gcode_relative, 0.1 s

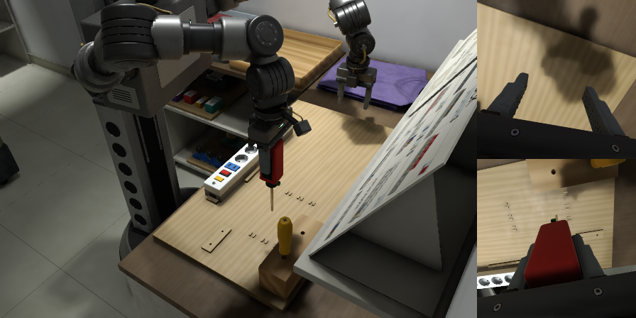R 564 -283 1021, -1 0 -100, -8 -100 0, 42. L 604 242 875, 0 0 -100, 100 -5 0, 72. Base. Camera 892 -964 1659, -40 66 -64, 88 47 -7

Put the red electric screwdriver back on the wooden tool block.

T1 G91 G1 X20.1 Y-5.4 Z0.4 A0.0 B0.0 C-0.7 S32.0
